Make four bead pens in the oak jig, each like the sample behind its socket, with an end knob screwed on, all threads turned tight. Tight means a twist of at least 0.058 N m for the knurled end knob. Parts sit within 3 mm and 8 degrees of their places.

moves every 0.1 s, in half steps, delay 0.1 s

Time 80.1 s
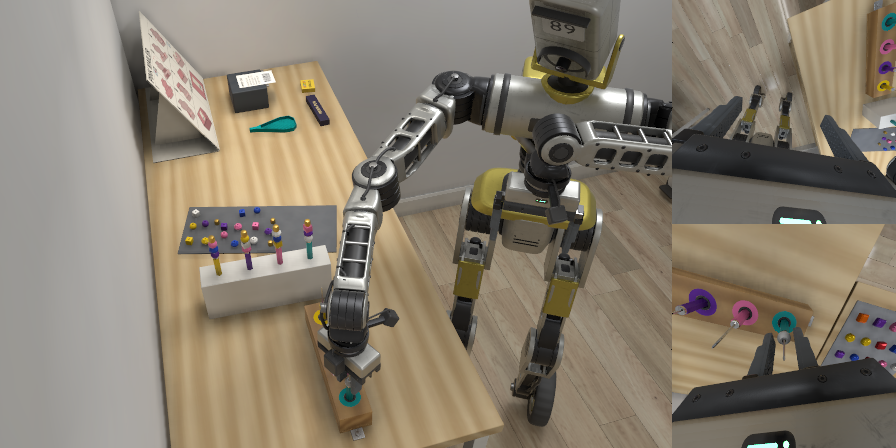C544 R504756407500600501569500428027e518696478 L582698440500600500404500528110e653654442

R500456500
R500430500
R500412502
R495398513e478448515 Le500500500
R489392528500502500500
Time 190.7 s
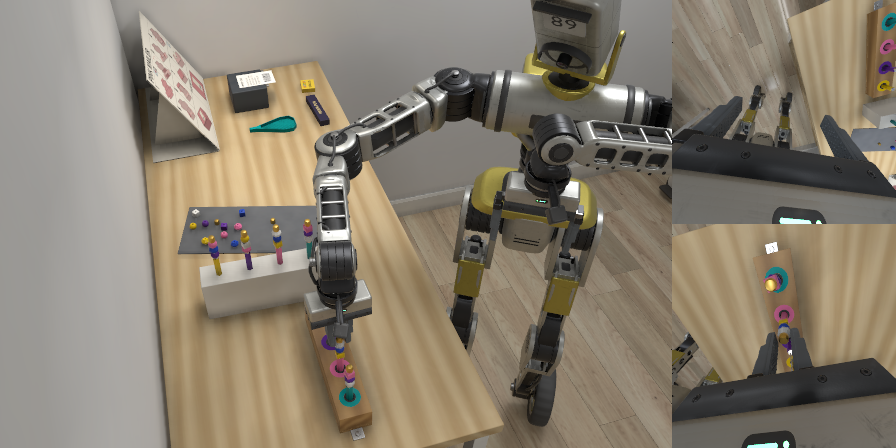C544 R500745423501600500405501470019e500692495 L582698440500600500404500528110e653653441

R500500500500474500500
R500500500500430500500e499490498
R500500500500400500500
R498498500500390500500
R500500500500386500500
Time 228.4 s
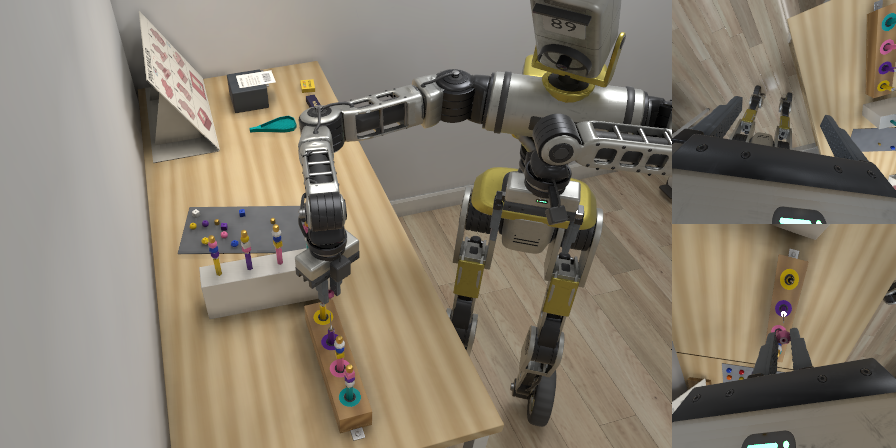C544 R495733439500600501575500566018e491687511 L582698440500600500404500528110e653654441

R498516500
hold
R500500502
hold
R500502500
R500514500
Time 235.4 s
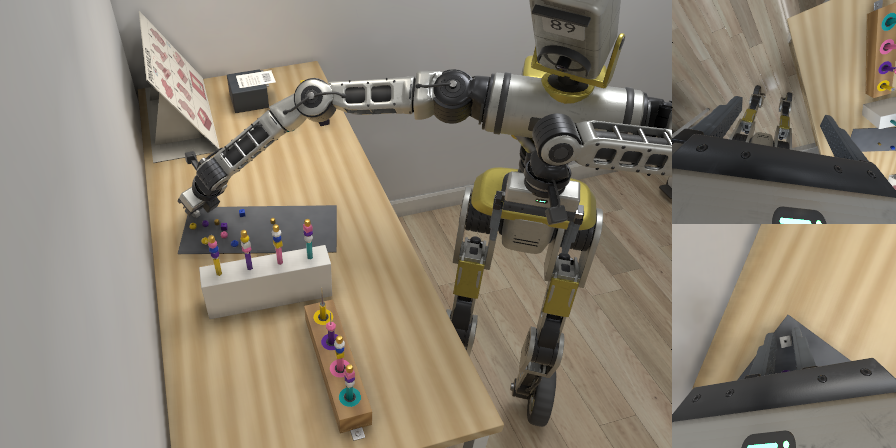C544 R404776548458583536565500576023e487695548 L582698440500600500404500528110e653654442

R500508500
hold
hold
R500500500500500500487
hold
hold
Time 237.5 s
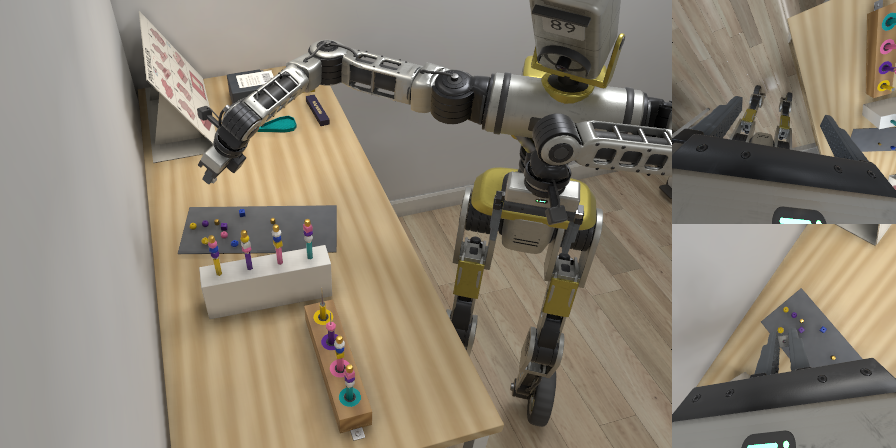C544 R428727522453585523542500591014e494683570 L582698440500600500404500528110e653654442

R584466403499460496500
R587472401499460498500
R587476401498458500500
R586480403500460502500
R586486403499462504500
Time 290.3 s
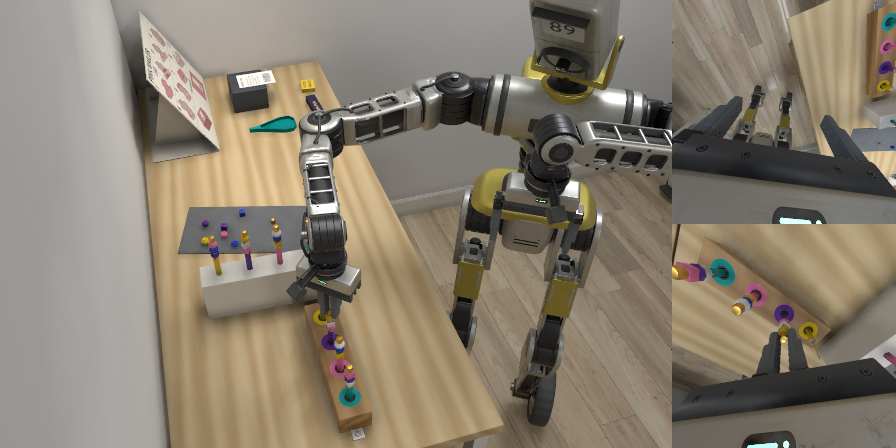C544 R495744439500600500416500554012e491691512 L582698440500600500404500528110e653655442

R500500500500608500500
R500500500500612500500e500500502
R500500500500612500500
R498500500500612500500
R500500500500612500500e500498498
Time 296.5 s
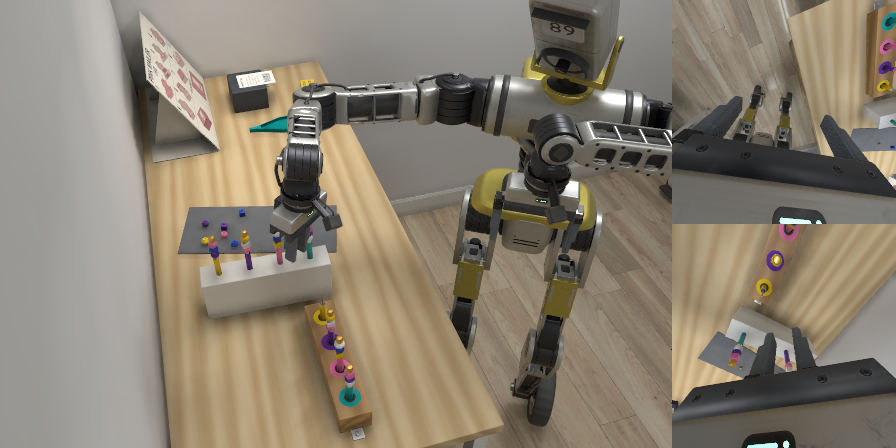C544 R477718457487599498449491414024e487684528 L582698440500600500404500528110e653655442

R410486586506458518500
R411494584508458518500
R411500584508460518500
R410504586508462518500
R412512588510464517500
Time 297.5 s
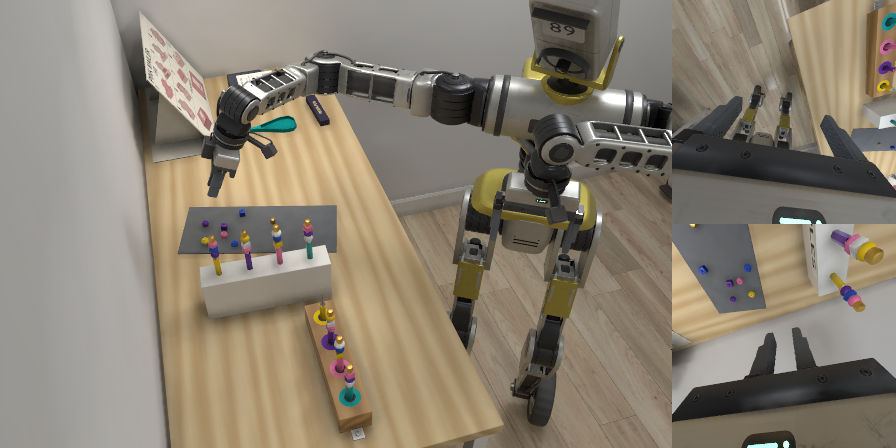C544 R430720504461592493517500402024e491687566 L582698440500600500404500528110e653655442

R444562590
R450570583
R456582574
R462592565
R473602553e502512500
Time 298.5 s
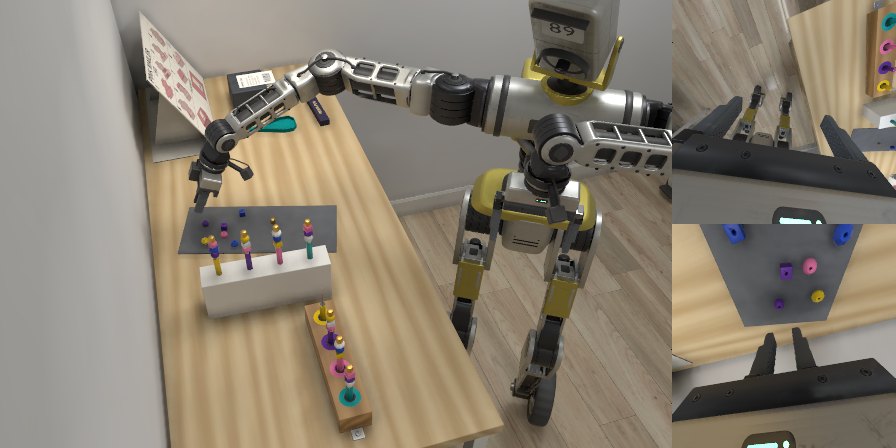C544 R411766538460591493519501402024e494690571 L582698440500600500404500528110e653655442

R500518498
hold
hold
R500512500498500500500
R500528500
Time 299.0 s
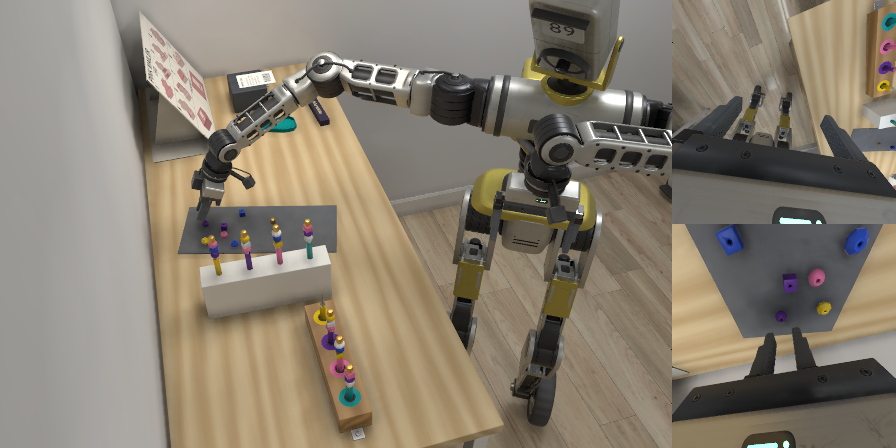C544 R411769537460591493519500402024e493691570 L582698440500600500404500528110e653655442

R500532500
R500528500
R500522500
R500516500
R500508500
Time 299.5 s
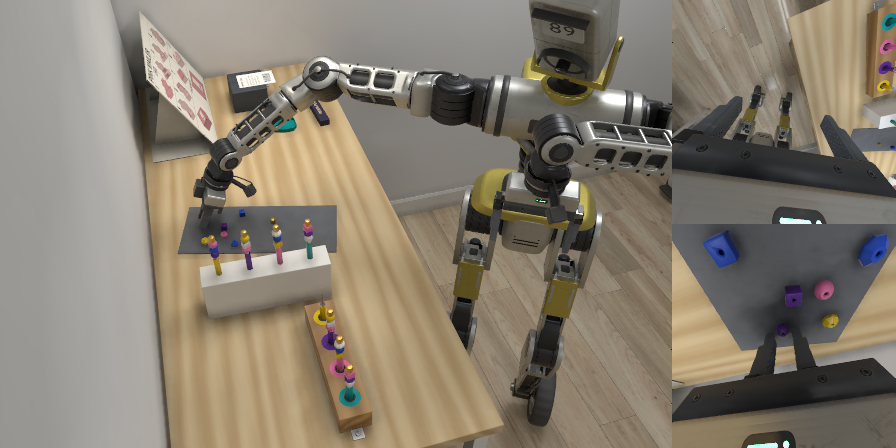C544 R411776537460591492519500402024e492691566 L582698440500600500404500528110e653655442

hold
hold
R500500500500502500488
hold
R500500500
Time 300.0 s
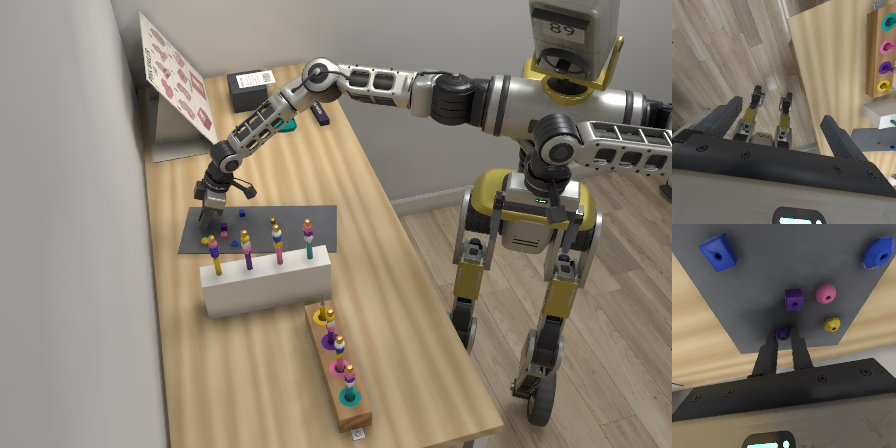C544 R411778537460591492519500402016e491691565 L582698440500600500404500528110e653655442

hold
R500496500
R500480500
R502458499
R505430497500498500500
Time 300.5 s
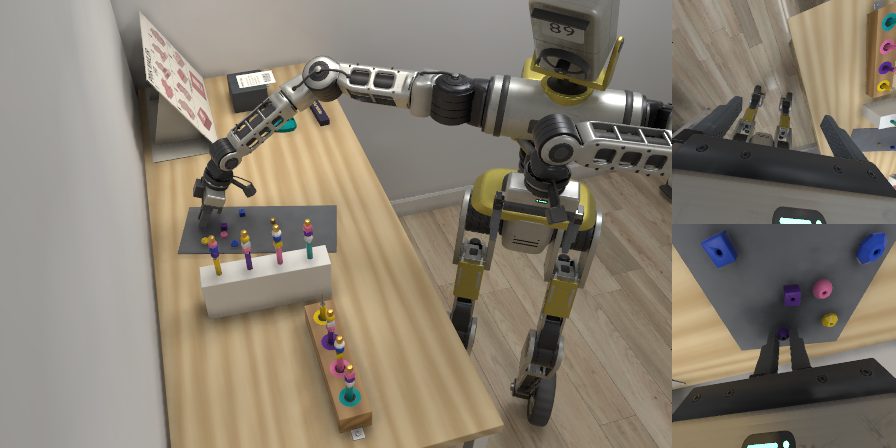C544 R411774537460591492518500402016e492691566 L582698440500600500404500528110e653655442

R505408495
R511390486500498500500
R522382476
R533384465500498500500
R541392454
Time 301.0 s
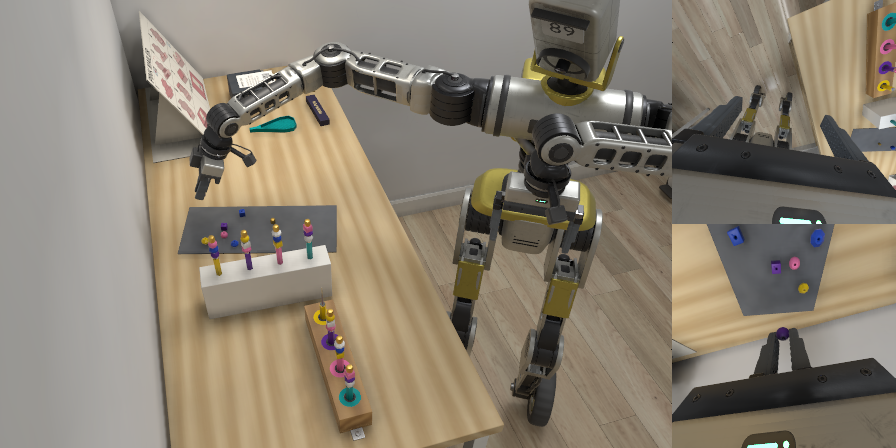C544 R415747534460591492520500402016e497688577 L582698440500600500404500528110e653655442

R552400442500498500500
R560410436500498498500e495500495
R566420427500498498500
R572430420500496498500
R577442417
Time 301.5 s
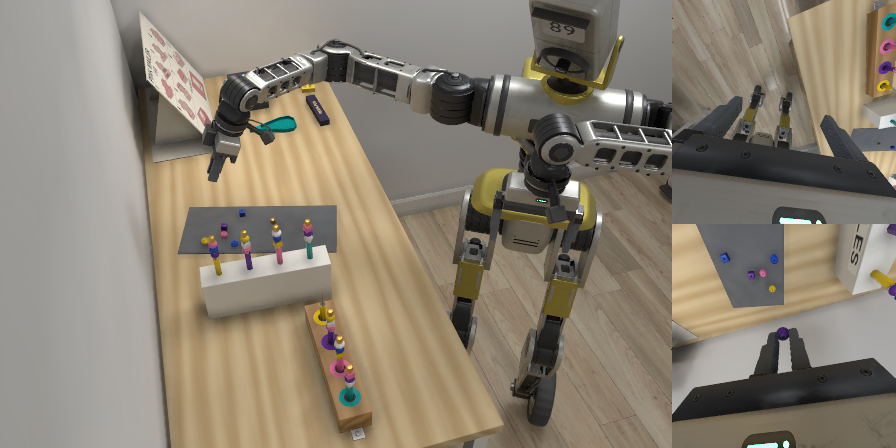C544 R430721517460591491521500402016e497686578 L582698440500600500404500528110e653655442

R580452414
R582462410500498500500
R585472409500496500500
R587480409
R585488407500498498500
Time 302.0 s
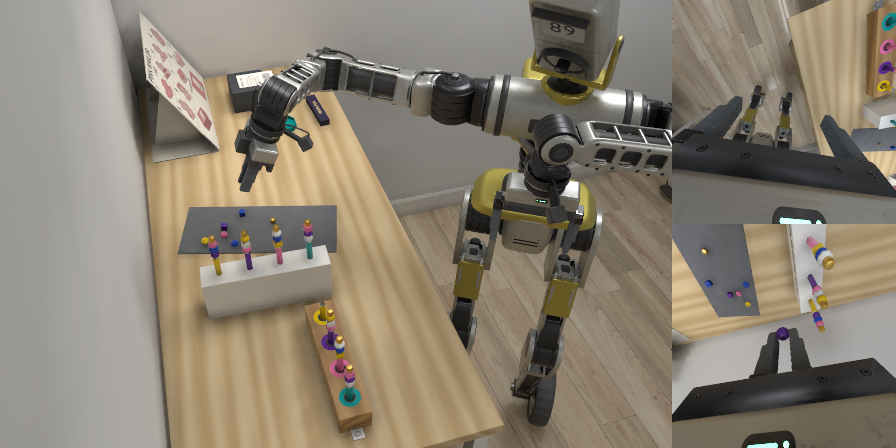C544 R455710491460591490524500403016e490685563 L582698440500600500404500528110e653655442

R585500407500498498500
R585512409500496500500
R584526411
R582538414e495500415 Le498500500
R576556421500498500500
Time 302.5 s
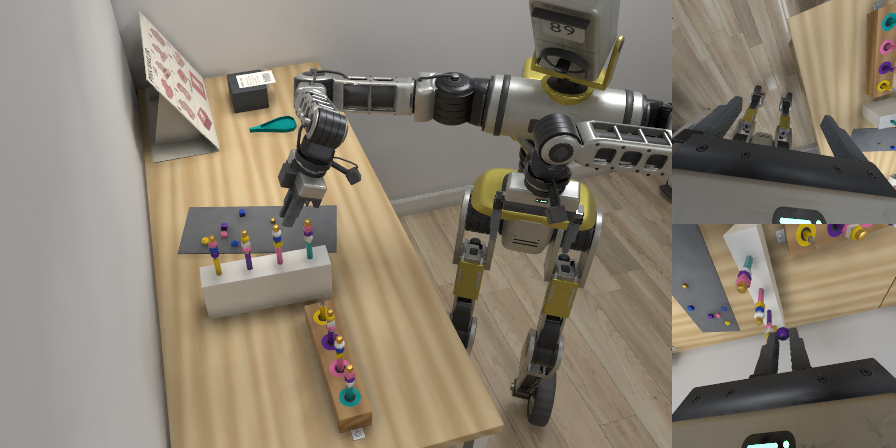C544 R478715466460591490526501403016e486686539 L582698440500600500404500528110e653655442

R565570431
R546580453
R525576473
R509558488
R503538497
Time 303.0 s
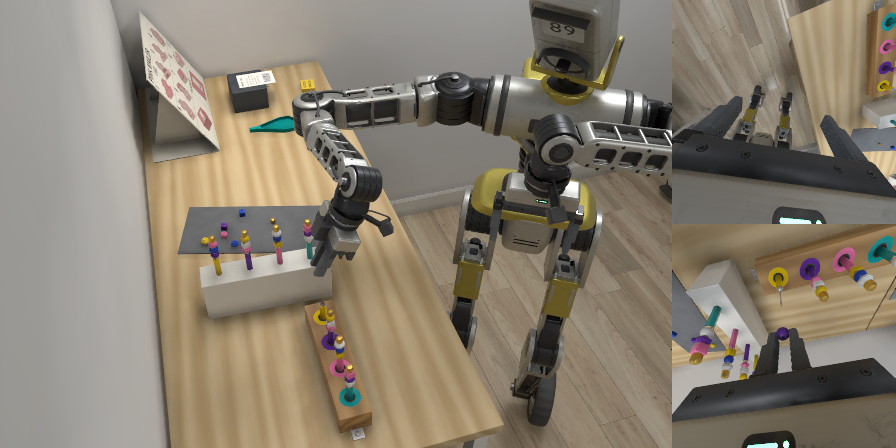C544 R489733455460591490526501404016e487691528 L582698440500600500404500528110e653655442

R500518500
hold
R500500500
hold
R500502500
R500512500
R500524498
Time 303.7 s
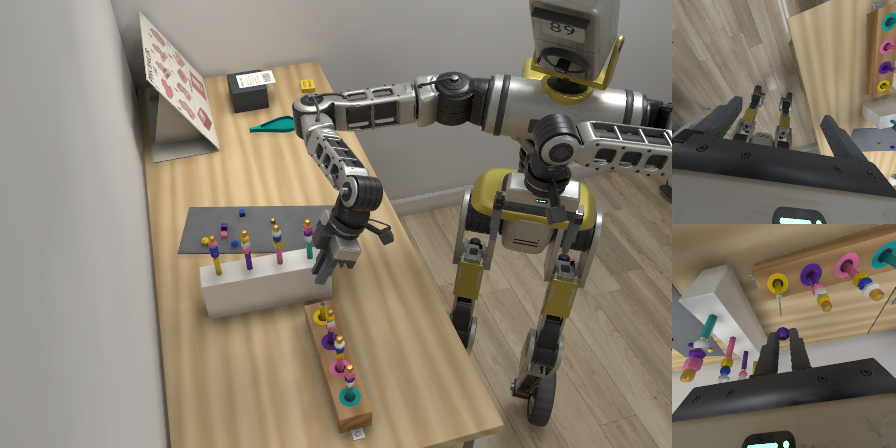C544 R489736454461591489527500404016e487691529 L582698440500600500404500528110e653655442

R500528498
R500526500
R500518500
R500516502
R500528500
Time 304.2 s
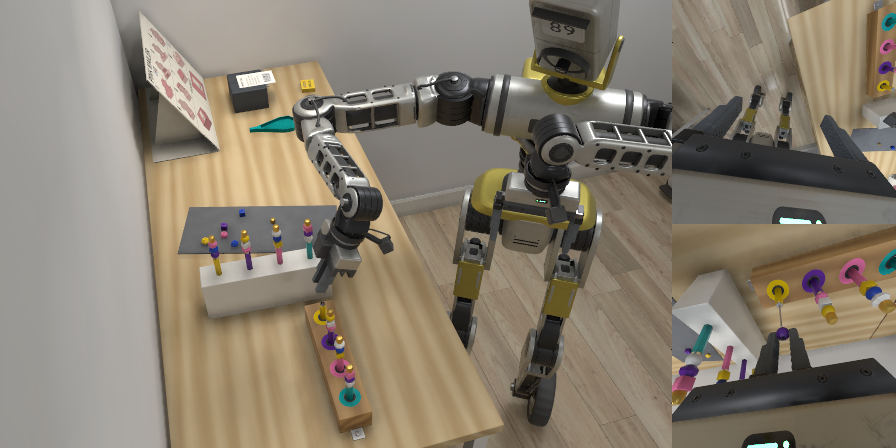C544 R489742454461591489527500404016e487693529 L582698440500600500404500528110e653655442

R500542500
R500548500
R500546500
R500532500
R500516500
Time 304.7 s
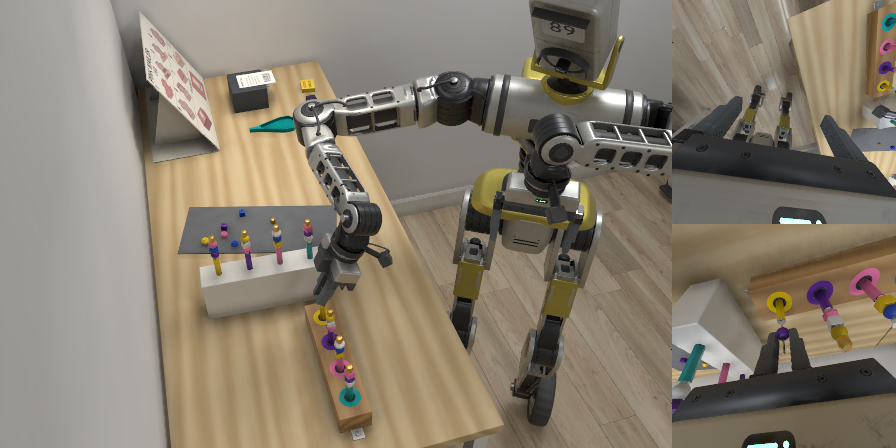C544 R489754454461591490527501404016e487696528 L582698440500600500404500528110e653655442

R500506500
hold
hold
R500498500500500500510
R500498500500498500509
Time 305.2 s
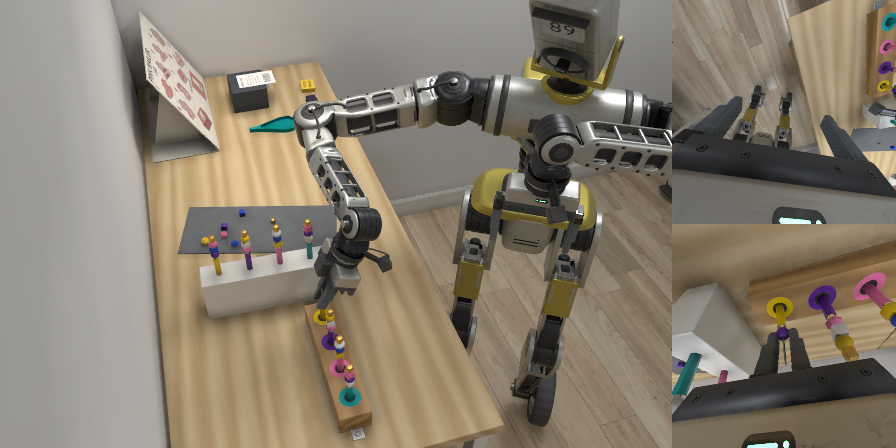C544 R489755454461591489527500404024e487696528 L582698440500600500404500528110e653655442

hold
R500500500500500500500
R500498500
R500480500e498484500
R500456500e498480501
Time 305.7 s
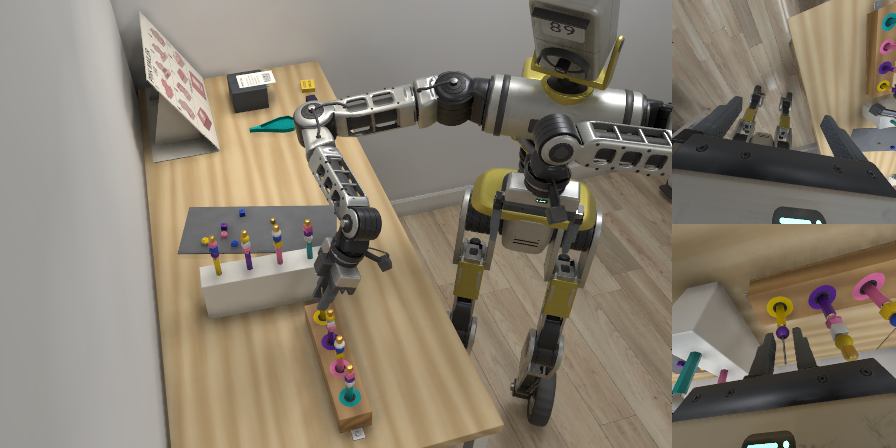C544 R489754454461591489527500404025e487696528 L582698440500600500404500528110e653655442

R500428500502498499500
R499408504505492497500
R488394516512476494500
R474394531518458492500
R458408550523446489500
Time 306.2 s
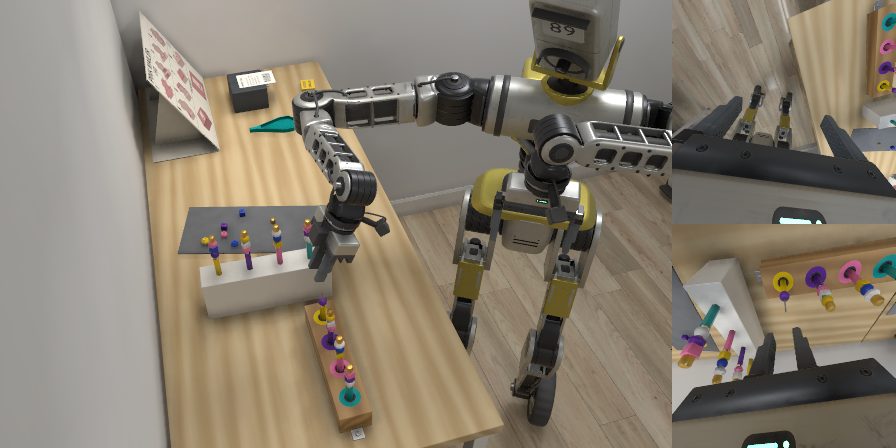C544 R486728458466594490544507410025e486689532 L582698440500600500404500528110e653655442

R446428565526440487500
R440452574524438487500
R437468578520436486500
R434484579518436484500
R432496581516436483500
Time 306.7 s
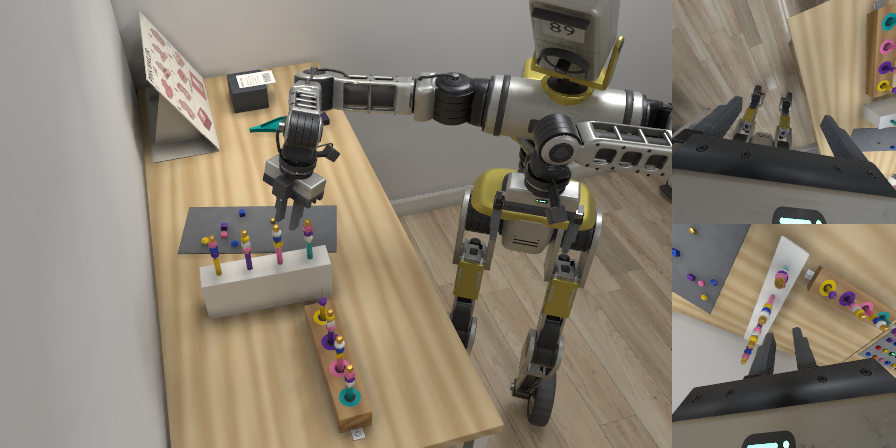C544 R470716478483598495586512451025e487686548 L582698440500600500404500528110e653655442

R429510584514434485500
R426522588511436486500
R426538588509444488500
R427550584507454489500
R430564578504472493500
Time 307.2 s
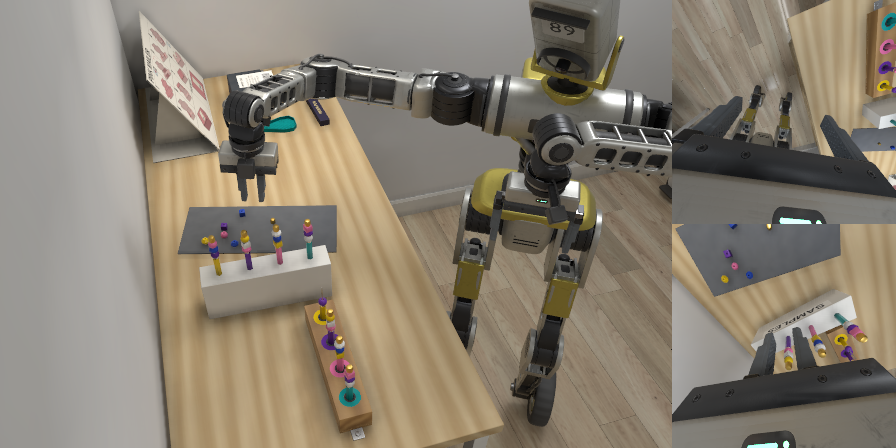C544 R452722499498600499600502499025e489686559 L582698440500600500404500528110e653655442

R436578573
R444590563
R453600553
R462610540500500502500
R473614529
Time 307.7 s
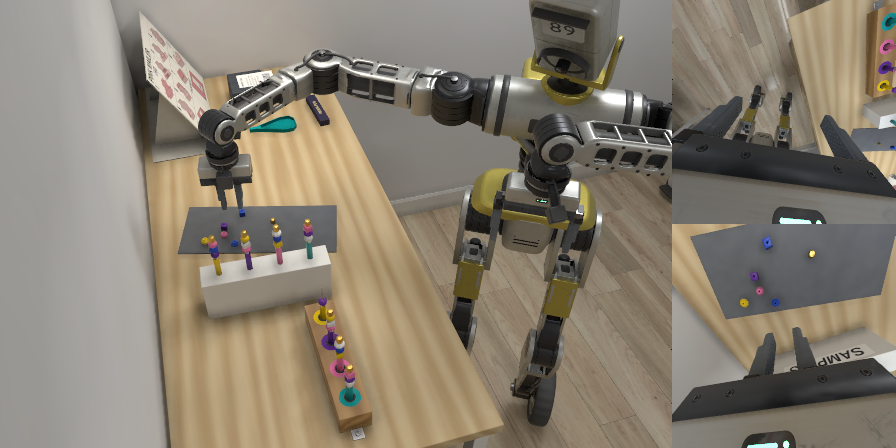C544 R437746516500600500600500507025e491685564 L582698440500600500404500528110e653655442

R484604517
R492584508
R498560501
R500538500
R500518500
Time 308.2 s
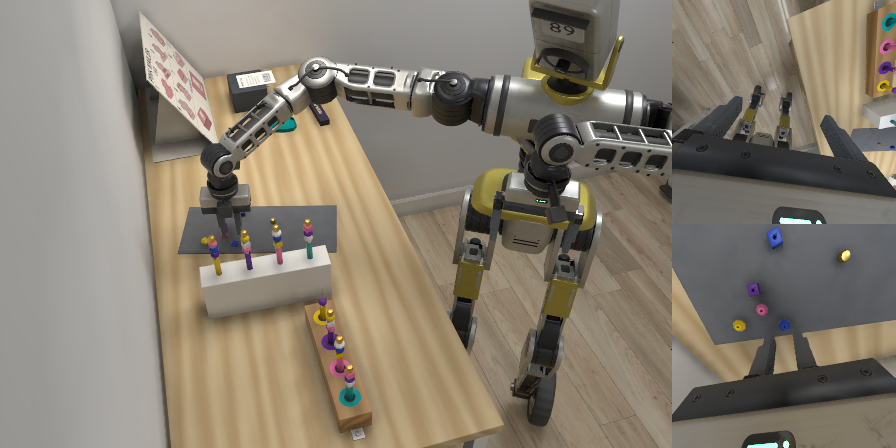C544 R434769520500600500600500508025e489688559 L582698440500600500404500528110e653655442

hold
hold
hold
hold
R500512500
R502526500500498500500
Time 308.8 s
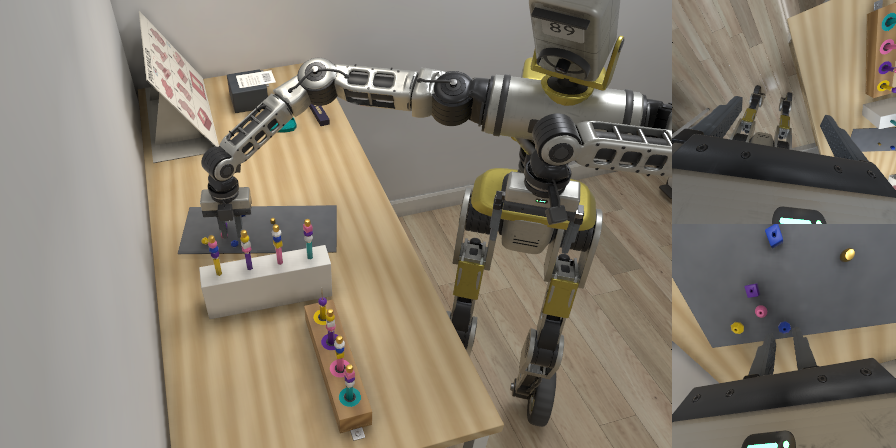C544 R434771520500600500600500508025e489688558 L582698440500600500404500528110e653655442

R502534500
R500530500
R500522500
R500516500
hold
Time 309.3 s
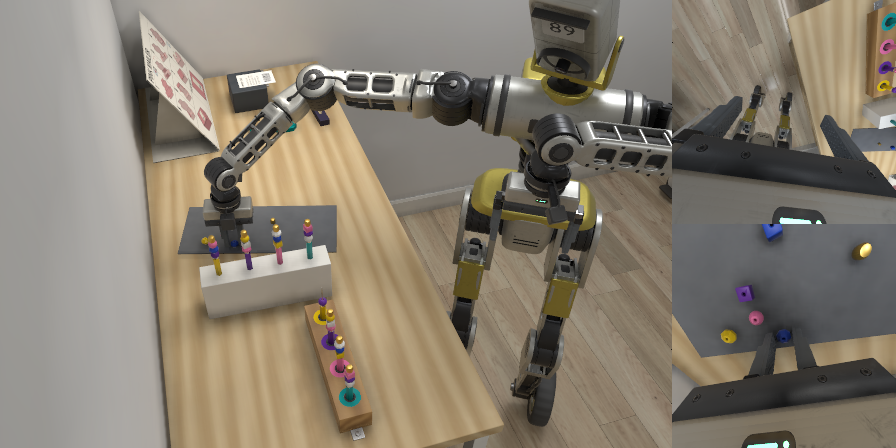C544 R434778520500600500600500509025e488690555 L582698440500600500404500528110e653655442

R500502500
hold
hold
R500500500500500500489
hold
hold
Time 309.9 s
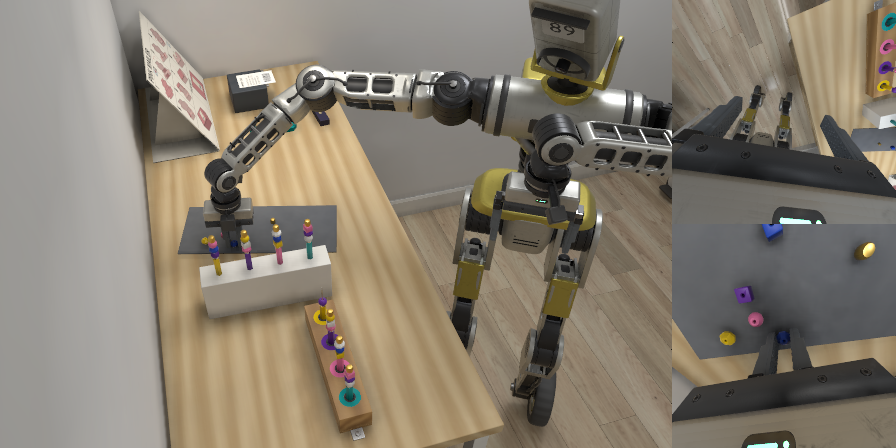C544 R434779520500600500600500509018e488690555 L582698440500600500404500528110e653655442

hold
R500488500
R500470500
R500444498500504500500
R505420497500508500500
R508402492500514500500
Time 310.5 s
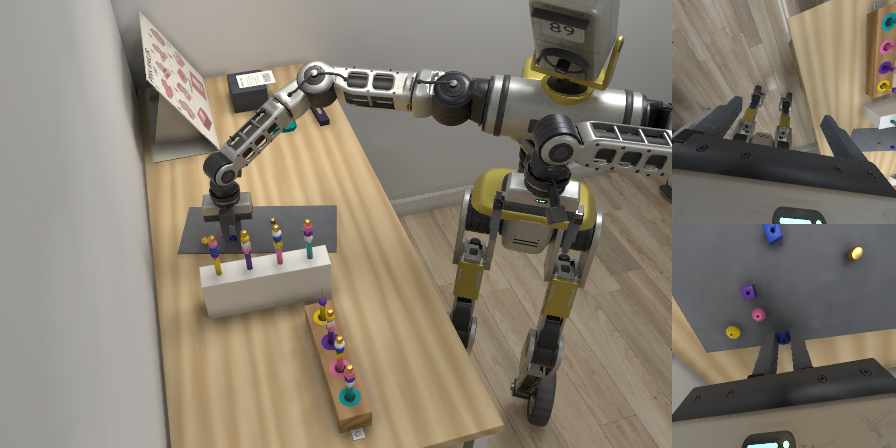C544 R434770519500600500600500507018e489687560 L582698440500600500404500528110e653655442

R516390483500518498500
R525388471500522498500
R534392461500526500500
R544400451500528500500
R553408440500528498500
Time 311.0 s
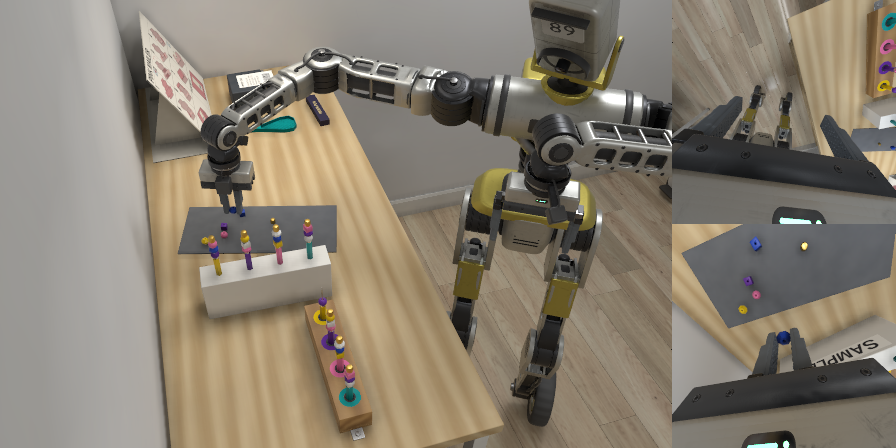C544 R441740512499600500599501487018e491684565 L582698440500600500404500528110e653655442

R559420430500528498500
R565432423500530498500
R570444418500532498500
R575454415500532500500
R578468411500530500500
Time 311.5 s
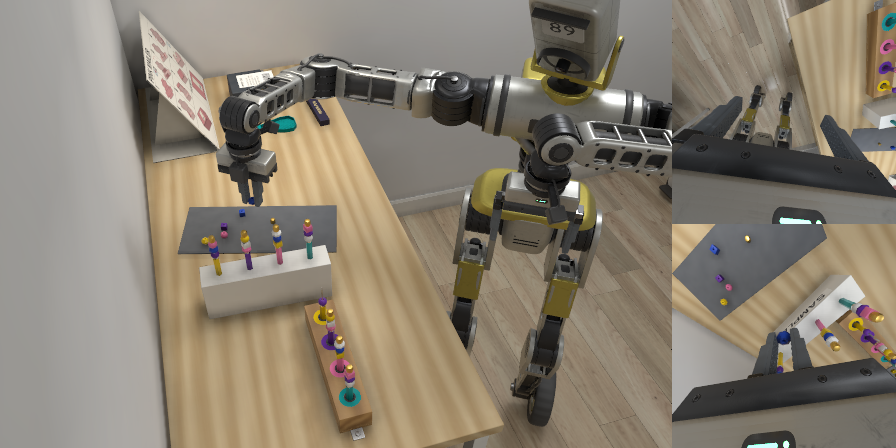C544 R458721492500600500591500459018e488686554 L582698440500600500404500528110e653655442

R579480409500530498500
R579494407500530498500e492502426 Le500500500
R579508407500528500500
R578524413500526500500
R572548418500524500500
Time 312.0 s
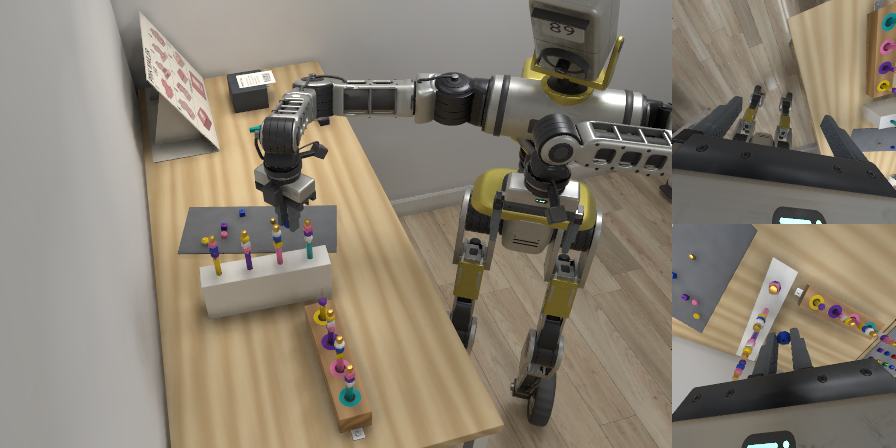C544 R479718468499600501577501436018e486688534 L582698440500600500404500528110e653655442

R557564433498520500500
R537570457498516500500
R519562480498512500500
R508546494
R500526498500502500500
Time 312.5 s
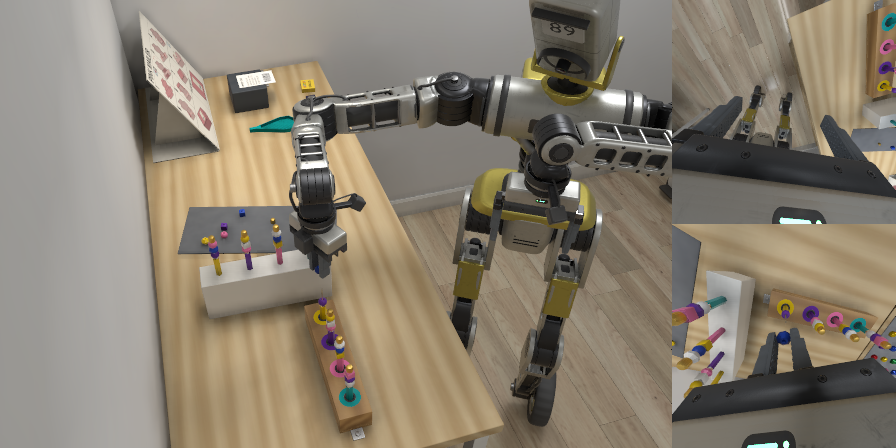C544 R490735455500600500567500425018e487693526 L582698440500600500404500528110e653655442

R498510500
R500502500
hold
hold
R500512502
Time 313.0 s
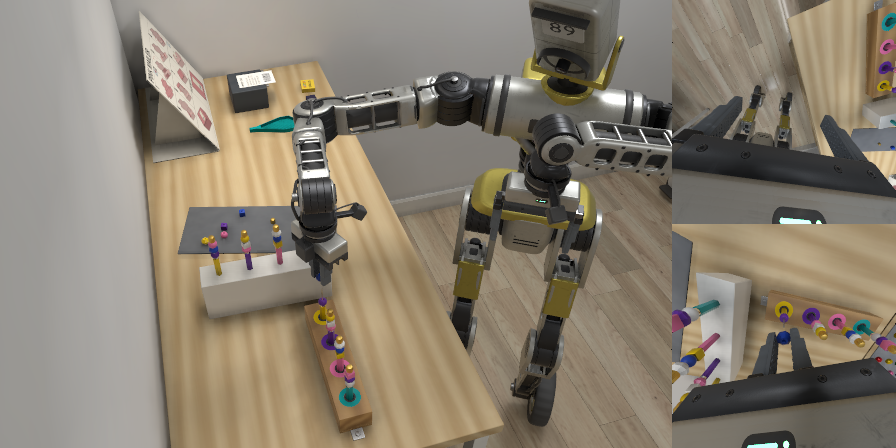C544 R490737455500600500566500425018e487693526 L582698440500600500404500528110e653655442

R500526502
R500530502
R500526500
R500518500
R500514500
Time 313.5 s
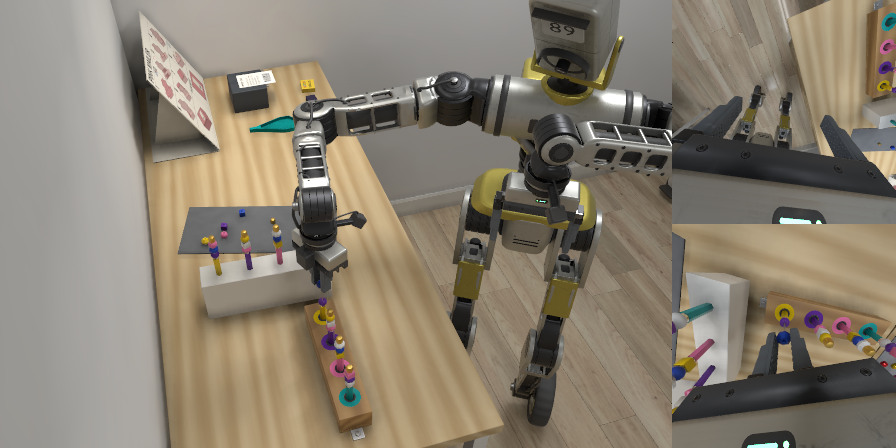C544 R490743455500600500566501425018e487695527 L582698440500600500404500528110e653655442

R500520500
R500528500
R498532500
R498530500
R500522500
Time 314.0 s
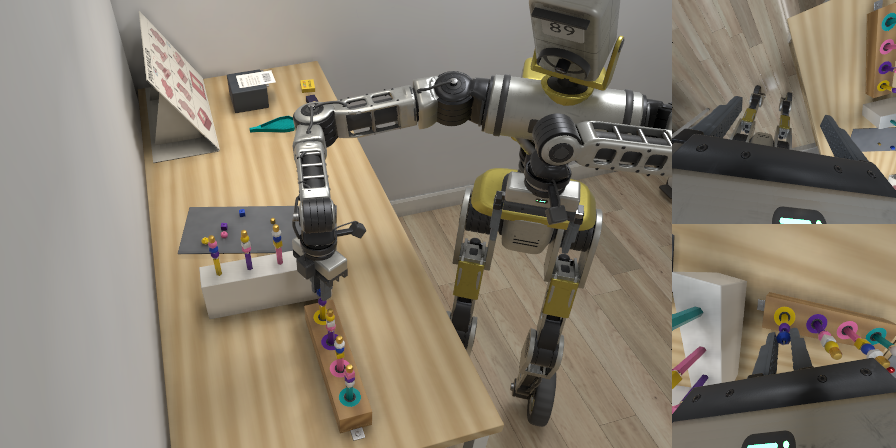C544 R490750455500600500566500425018e487696527 L582698440500600500404500528110e653655442

R502514500
hold
hold
hold
R500500500500500500510
R500500500500500500506
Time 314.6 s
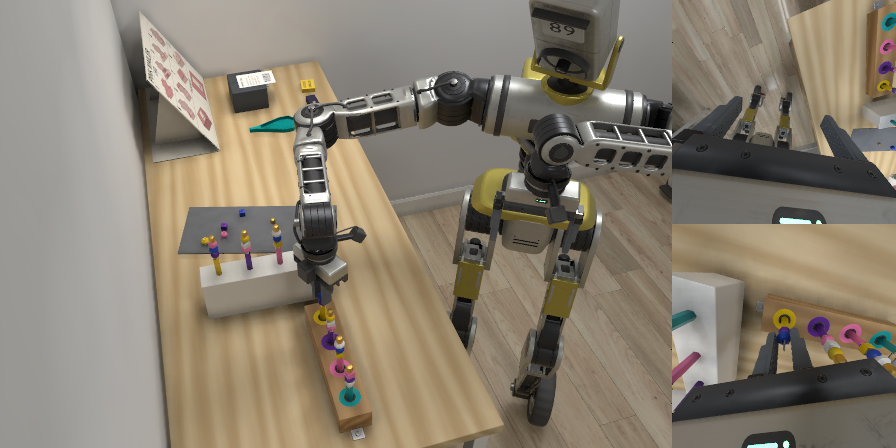C544 R490752455500600500566500425018e487697527 L582698440500600500404500528110e653655442

hold
hold
R500488500
R500468500
R498442500500498500500
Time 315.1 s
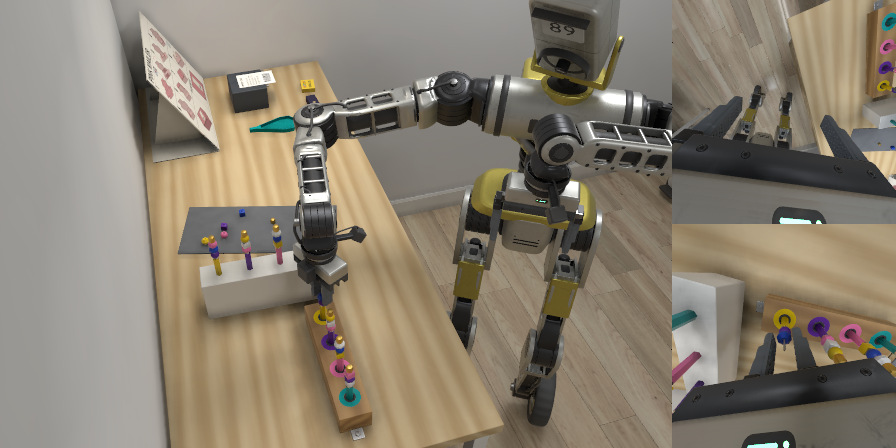C544 R490750455500600500566500425024e487696527 L582698440500600500404500528110e653655442

R497418503500492500500e498476501
R486404515500484500500e496470507
R470400534500476500500e495468523
R450410554500468500500
R436426571500464498500
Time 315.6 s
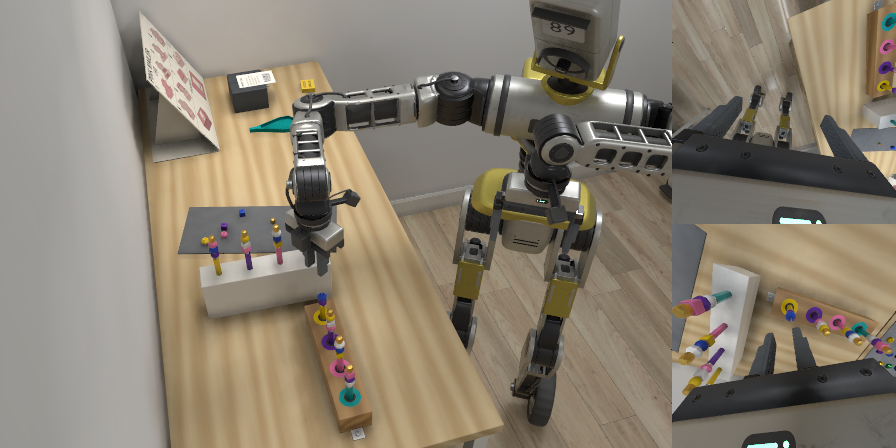C544 R487729459499600500574500433024e487690530 L582698440500600500404500528110e653655442

R427448584500460498500
R422466589500456500500
R417482592501454502500
R417494592502454500500
R417508592500452500500
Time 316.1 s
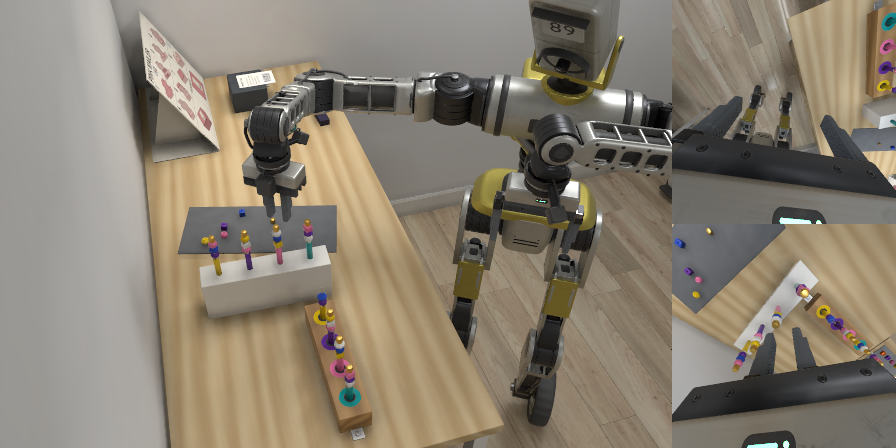C544 R465716484500600500595500470024e487686550 L582698440500600500404500528110e653655442

R419520592500450500500
R420534590500450502500
R423544585500450502500
R428556582500452500500
R431568576500452500500
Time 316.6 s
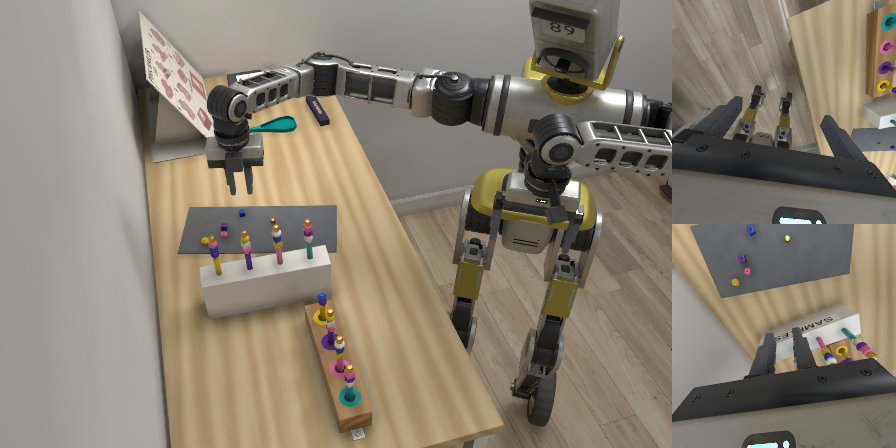C544 R444724508500600500599500515024e490684562 L582698440500600500404500528110e653655442

R437582568500454502500
R447592560500456502500
R456602549500460502500
R465612537500462502500
R476608523501468502500
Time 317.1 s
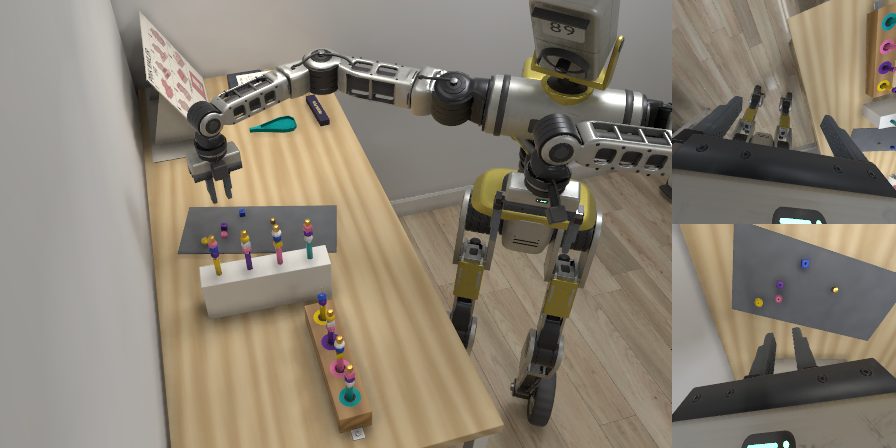C544 R430746524501600499587500549024e490685563 L582698440500600500404500528110e653655442

R489594512501476502500
R497572505500484500500
R500548502500492500500
R498526500
hold
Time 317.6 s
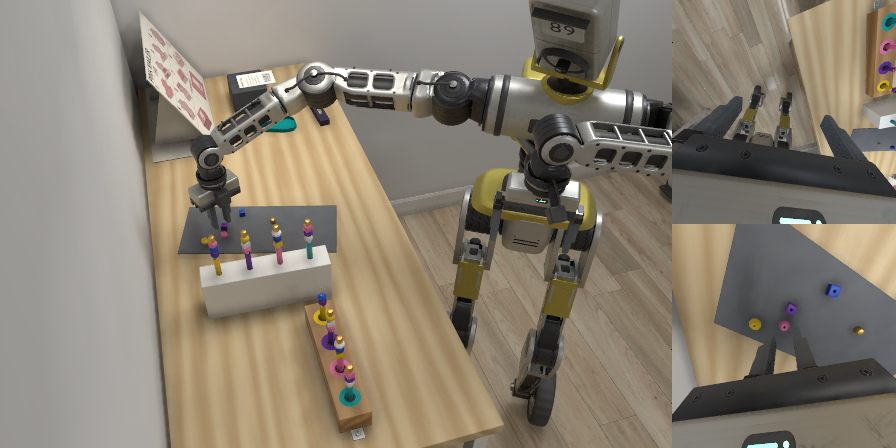C544 R427770527500600500575500566024e488689555 L582698440500600500404500528110e653655442

R500502500
hold
hold
R502514500
R504528501
R502532500
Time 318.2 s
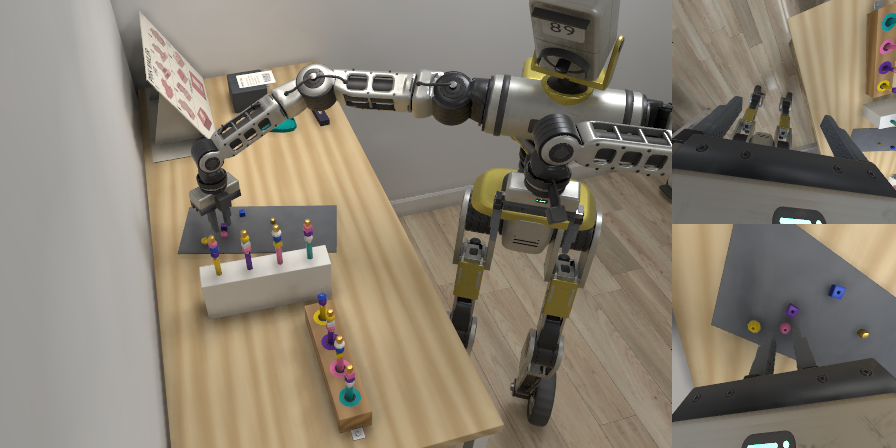C544 R427771527500600500575500566024e488690555 L582698440500600500404500528110e653655442

R500530500
R500524500
R500516500
hold
hold
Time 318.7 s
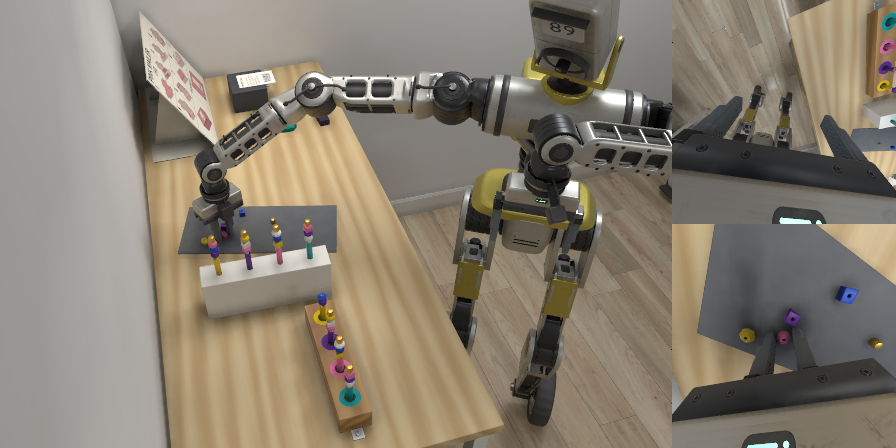C544 R427779528500600500575500566024e487692552 L582698440500600500404500528110e653655442

hold
R500500500500500500487
hold
hold
hold
R500488500
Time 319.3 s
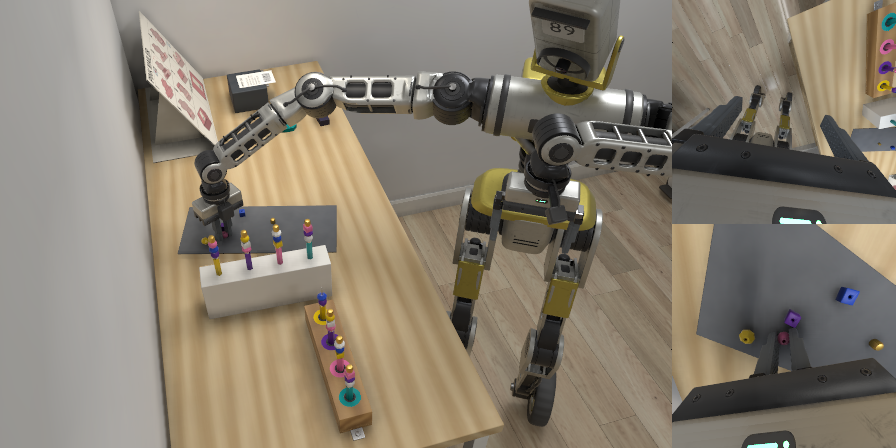C544 R427779528500600500575500566016e487692552 L582698440500600500404500528110e653655442

R500470500
R502446499500504500500
R505424497500510500500
R509404490500514500500
R517394481500518498500e509484539
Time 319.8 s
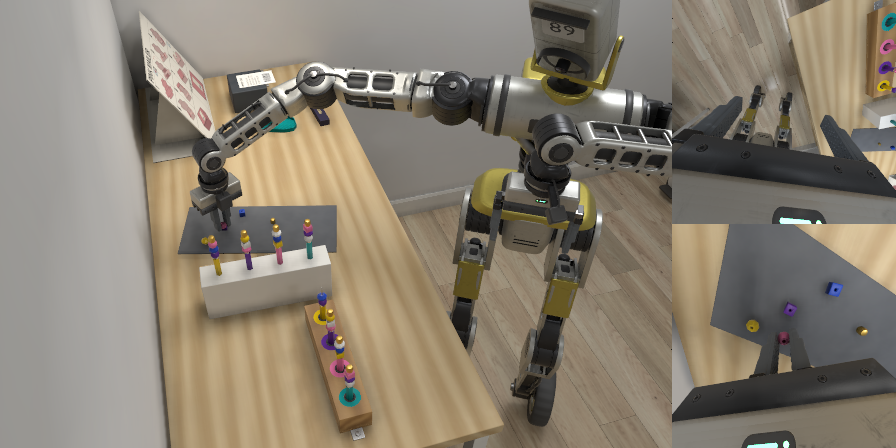C544 R427765527500600500578500562016e489687559 L582698440500600500404500528110e653655442

R527392471500524498500e509490531
R536396461500526500500e507492522
R544404451500528500500e504496511
R551412440500530498500
R559422432500530498500
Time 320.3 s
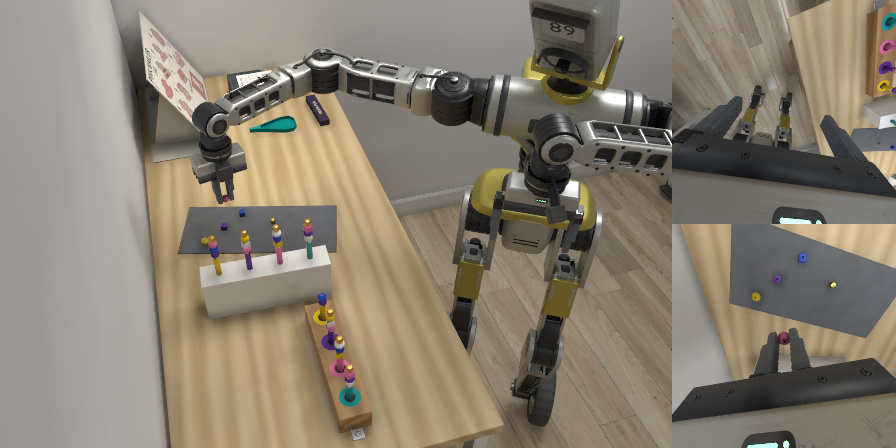C544 R435739519499600500589501545016e491685565 L582698440500600500404500528110e653655442

R565434425500530498500
R570444422500532498500
R572452418500532498500
R573462416500532500500
R576472413498534500500
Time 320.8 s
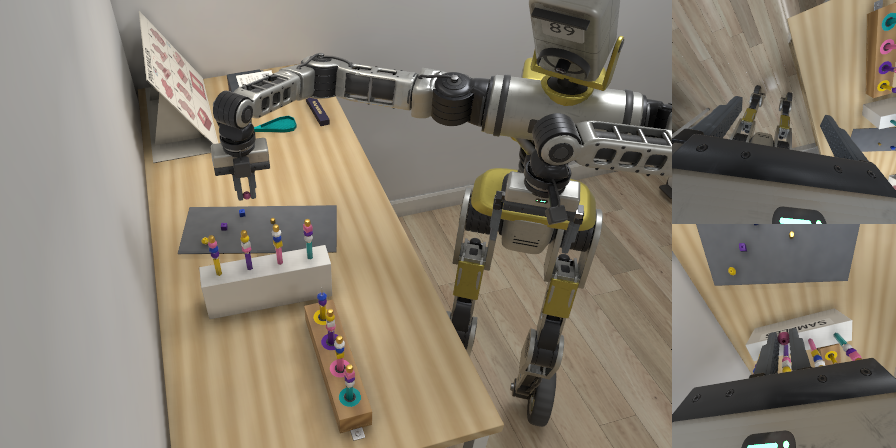C544 R452721498500600500599500517016e489686558 L582698440500600500404500528110e653655442

R578482411499534498500
R578492411500532498500
R578504411500530500500
R578514411500528500500e497502432
R575530417500526500500e501504434
